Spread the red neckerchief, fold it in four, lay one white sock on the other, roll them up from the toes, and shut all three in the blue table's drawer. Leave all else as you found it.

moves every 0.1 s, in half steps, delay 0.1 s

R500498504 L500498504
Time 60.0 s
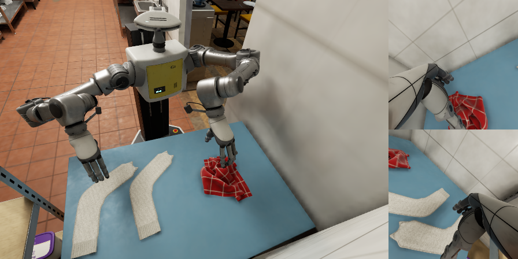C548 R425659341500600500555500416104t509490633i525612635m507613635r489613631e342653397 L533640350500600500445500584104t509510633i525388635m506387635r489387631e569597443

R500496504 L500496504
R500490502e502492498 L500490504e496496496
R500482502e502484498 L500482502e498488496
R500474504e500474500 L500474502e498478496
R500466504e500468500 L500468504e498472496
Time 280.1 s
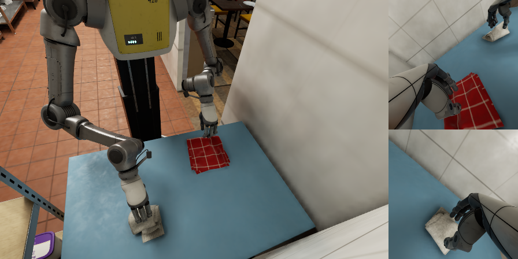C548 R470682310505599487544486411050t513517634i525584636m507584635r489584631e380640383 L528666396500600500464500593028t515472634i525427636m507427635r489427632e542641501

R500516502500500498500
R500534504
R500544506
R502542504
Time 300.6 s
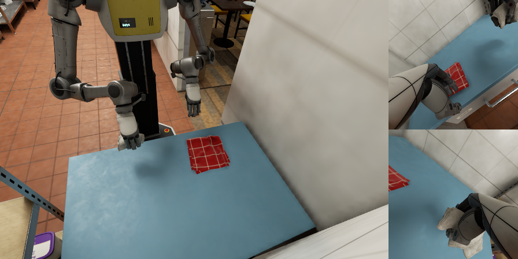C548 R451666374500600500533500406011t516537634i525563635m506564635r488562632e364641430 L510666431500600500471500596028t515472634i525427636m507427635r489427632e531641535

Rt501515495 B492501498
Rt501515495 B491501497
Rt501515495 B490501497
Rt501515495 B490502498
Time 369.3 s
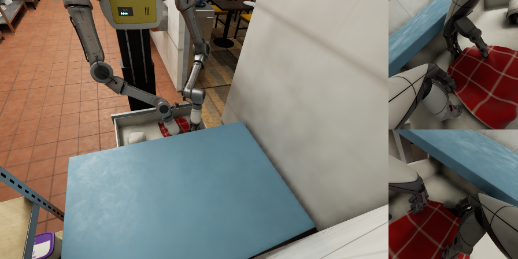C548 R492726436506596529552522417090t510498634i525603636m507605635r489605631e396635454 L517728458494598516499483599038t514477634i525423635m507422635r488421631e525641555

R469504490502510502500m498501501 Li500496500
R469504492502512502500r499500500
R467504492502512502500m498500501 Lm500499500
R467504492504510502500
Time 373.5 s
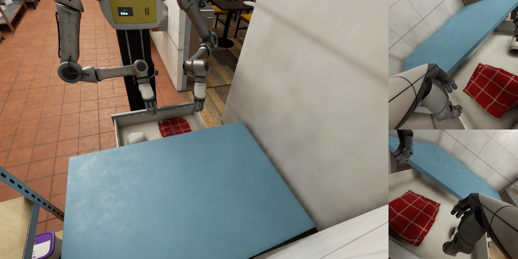C548 R448686460505600492536491407059t513514634i525589636m506589636r489587631e355639459 L519681465498600507485493599040t514477634i525421636m507421635r488421631e535632571

R407488575478502498500t501508500i500489500m500489500r500489500e431502547 L501464518490484497500
R407496575482502495500t501508500i500489500m500489500r500489500e429498547 L501470518492486497500
R409510574481500493500t501509500i500489500m501489500r500489500e429496549 L503470518494486496500
R413530574477500494500t502510500i500489500m501489500r500494500e437496550 L503472520494484498500
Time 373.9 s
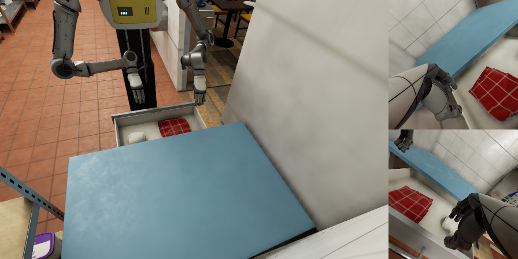C548 R432685473508598480534478409038t514523634i525577636m506577636r489575631e340639469 L520676468500600501475499597040t514477634i525421636m507421635r488421631e530633578

R424558565473500492500t502510500i500494500m500494500r500496500e455500549 L503474518496484498500
R445586548471500490500t501504500i500496500m500495500r500497500e481508545 L503478516498484500500
R468604524473500490500m500499500e507516538 L503486510500486500500
R490606499475500492500t500503499i500496499m500497499e528520528
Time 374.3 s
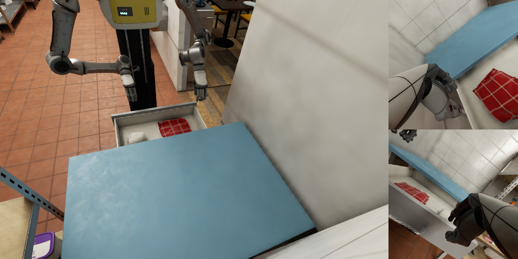C548 R421701482515591461532458415023t515531634i525569636m507570636r489570631e336640478 L521671471500600499465501594040t514477634i525421636m507421635r488421631e526634581

R501594486481500493500t500501500i500499500m500499500e536520522
R505576484486500495500t500502500i500498500m500499500e535516518
R503550490492500497500i500501500
R500522496
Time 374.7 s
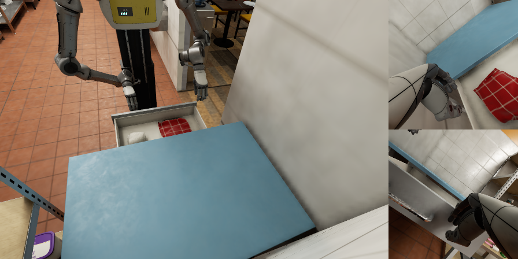C548 R422718478519585450530447421019t516533634i525568635m507568636r489569631e343644483 L521671471500600499464500593040t514477634i525421636m507421635r488421631e526634580

R498504500
hold
hold
hold
hold
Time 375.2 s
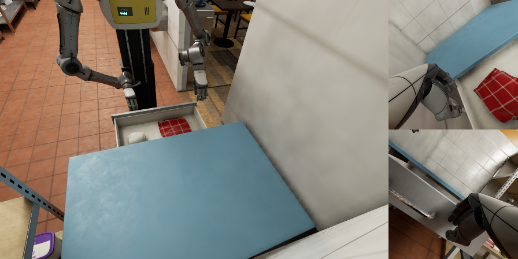C548 R422718478519585451530447420019t516533634i525568635m507568636r489569631e343644483 L521671471500600499464500593040t514477634i525421636m507421635r488421631e526634580

R500498500 L500498500
hold
R500500500
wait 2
R503500488498500498500
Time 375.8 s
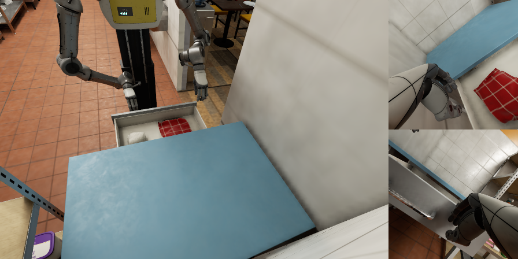C548 R422718478518585451530447420019t516533634i525568635m507568636r489569631e343644483 L521671470500600499464500593040t514477634i525421636m507421635r488421631e526634580

R510502473496500498500
R514502465496500498500
R514502465496498498500
R515502455496500498500m500504501
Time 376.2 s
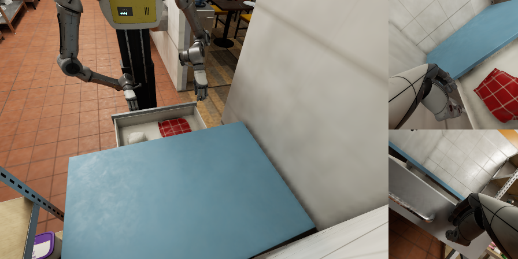C548 R424718473519584449530445422018t516533634i525568635m506565634r489569631e345644480 L521671470500600499464501593040t514477634i525421636m507421635r488421631e526634580

R520502444494500498500m500505501e518498469
R525502428494500496500e523496460
R530502418492500497500m500507502e527494458
R534502409492500497500m500508502e529492458
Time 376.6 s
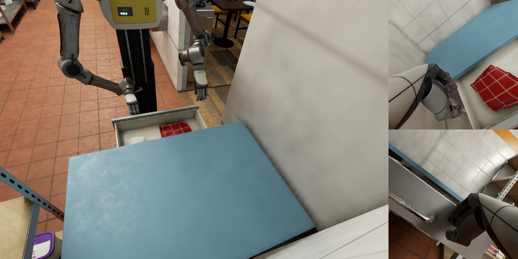C548 R429719459521580444529440425018t516533634i525568635m506565634r489569631e349643474 L521671471500600499464501593040t514477634i525421636m507421635r488421631e526634580

R534502407492500497500e531492458
R534500407492500497500m500508503
R534498407492500497500m501508503
R534498407492500497500m501508503
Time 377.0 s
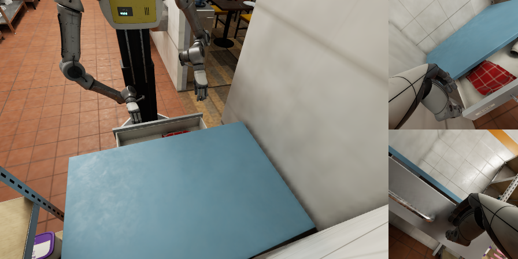C548 R436719442523577440527436428019t516533634i525568635m506567635r489569631e356642466 L521671470500600499464500593040t514477634i525421636m507421635r488421631e526634580

R534500407492500497500m501508502
R534500409490498497500e546492465
R534498409490498497500e548490467
R530500418492500497500e546492473
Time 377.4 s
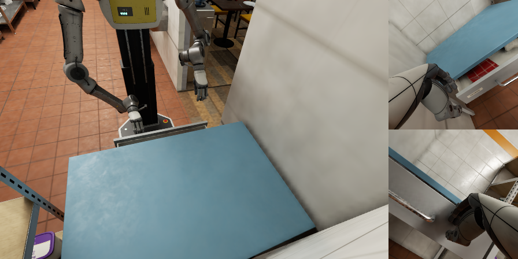C548 R443719423525572435526430433020t516533634i525568635m507569636r489569631e365641460 L521671470500600499464500593040t514477634i525421636m507421635r488421631e526634580

R527500428494500498500
R520498446496500498500m500505501
R514496465
R505498484m500502501
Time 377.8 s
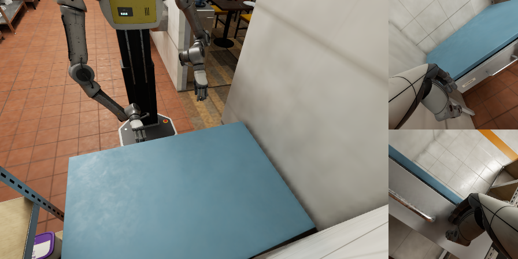C548 R448719410526569432524427436021t516533634i525568635m507572636r489569631e371640457 L521671470500600499464500593040t514477634i525421636m507421635r488421631e526634580

hold
Rm500501500
Rm499500500
Rm500499500
R498500500m500499500
R500500496
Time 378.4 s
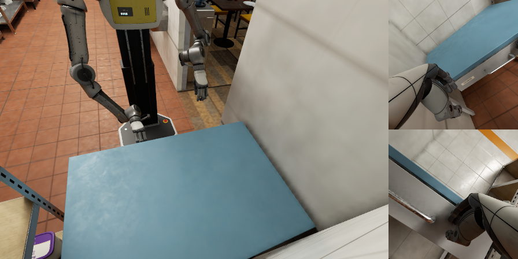C548 R449719408526569432524427436021t516533634i525568635m506571636r489569631e372640457 L521671470500600499464500593040t514477634i525421636m507421635r488421631e526634580

R501500492m500499499
R503498490
R503498488
R505500488500500500500m500501501
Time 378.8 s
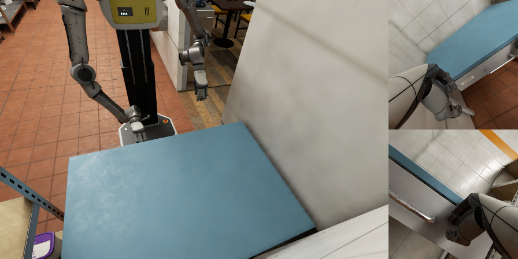C548 R449719407526569432524427436019t516533634i525568635m506568635r489569631e373639456 L521671470500600499464500593040t514477634i525421636m507421635r488421631e526634580

R505500488
R505500488m500502501
R503498486
R498500500500500500500m500506502
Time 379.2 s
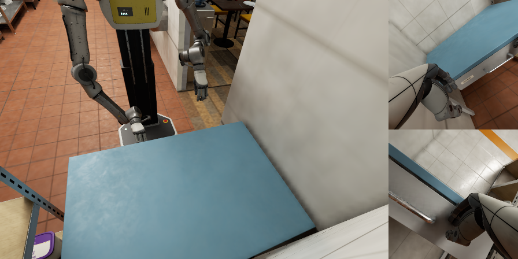C548 R450719405526568432524427436017t516533634i525568635m506564634r489569631e374639456 L521671471500600499464501593040t514477634i525421636m507421635r488421631e526634580

Rm500508503
Rm500509503
hold
Rm501507502
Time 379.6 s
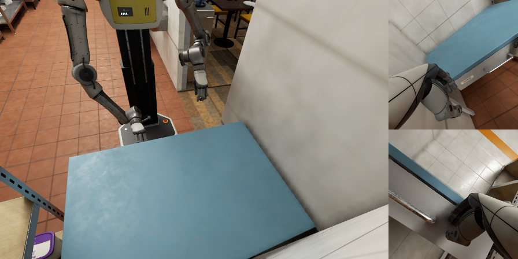C548 R450719406526568431524427436018t516533634i525568635m506566635r489569631e374640457 L521671470500600499464500593040t514477634i525421636m507421635r488421631e526634580

Rm501508502
Rt500499500i500501500m501508502
R493490517506500502500t499496500i500504500m501513502r500504500
R483478543514500505500t499492500i500508500m500518502r500507500
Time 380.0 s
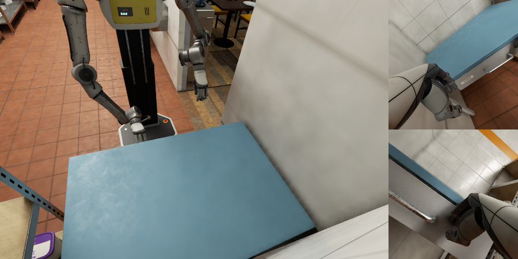C548 R449719407526569432524428435023t515532634i525570635m507572636r489570631e372639456 L521671470500600499464500593040t514477634i525421636m507421635r488421631e526634580

R471462566525500508500t498490500i500510500m500515500r500510500
R461448579529498510500t498489500i500511500m499506499r500511500e404476481
R459430573531498512500t498489500i500511500m500504499r500511500e406468476
R462414559531500512500t498490500i500509500m500503499r500510500e414462472
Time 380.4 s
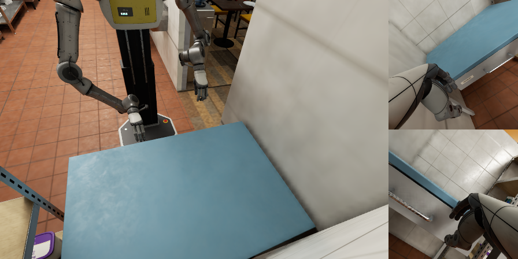C548 R442709421520583447529444423049t513519634i525583635m507586636r489583631e354635452 L521671470500600499464501593040t514477634i525421636m507421635r488421631e526634581

R465404545531500512500e424458471
R468404536531500512500e436458472
R474416528527500510500e452464477
R479432521521500509500e467472482
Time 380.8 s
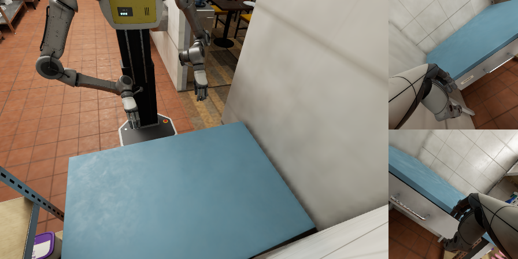C548 R435690430513594468533466412060t512513634i525588635m507589635r489590631e340627447 L521671470500600499464500593040t514477634i525421636m507421635r488421631e526634580

R485458515512500505500e481482489
R493482509
hold
hold
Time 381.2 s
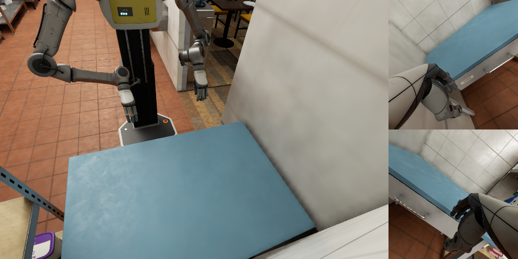C548 R434686432511595472534470411060t512513634i525588635m507589635r489590631e338624446 L521671470500600499464500593040t514477634i525421636m507421635r488421631e526634580

hold
hold
hold
hold
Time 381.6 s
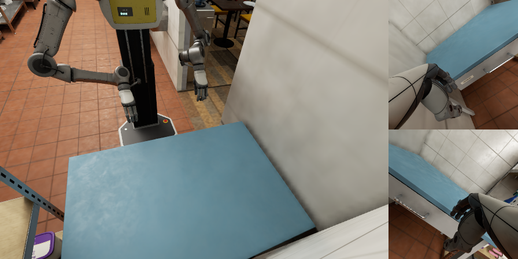C548 R434686432511595472534470411060t512513634i525588635m507589635r489590631e338624446 L521671470500600499464500593040t514477634i525421636m507421635r488421631e526634580

hold
hold
hold
hold
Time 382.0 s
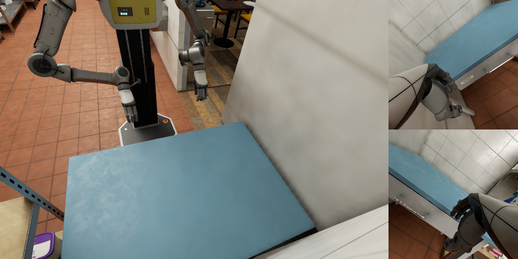C548 R434686432511595472534470411060t512513634i525588635m507589635r489590631e338624446 L521671470500600499464500593040t514477634i525421636m507421635r488421631e526634580

done
